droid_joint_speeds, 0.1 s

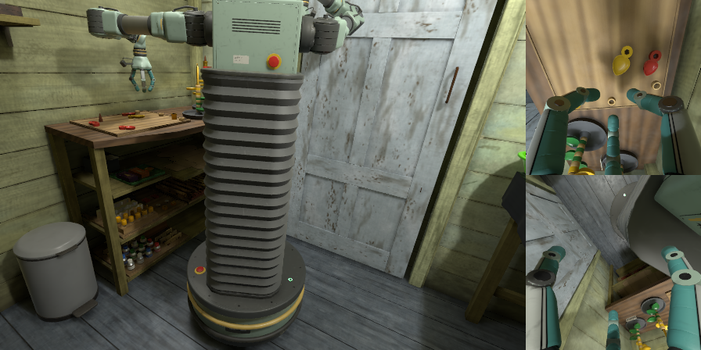R joints 103 27 -49 140 -98 138 162, 238 -138 1171, 0 0 -100, 0 100 0, 142, tips 0 -82 147, 71 41 147, -71 41 147. L joints 101 88 -104 92 -123 105 60, 364 594 954, 0 0 -100, 1 100 0, 46, tips 0 31 147, 27 -15 146, -27 -16 147. Torso joints 384. Base. Camera -997 -95 1117, 92 5 -39, 8 -100 6

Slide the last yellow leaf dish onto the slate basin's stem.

[0.00, 0.00, 0.00, 0.00, 0.00, 0.00, 0.00, 0.00, 0.000, 0.000, 0.000, 0.000, 0.000, 0.000, 0.000, 0.000, 0.000, -0.30, 0.08, -0.12, -0.30, 0.29, -0.55, 1.01, 0.68, 0.000, 0.000, 0.000, 0.000, 0.000, 0.000, 0.000, 0.000, 0.000, 0.000, 0.000, 0.000, 0.00]
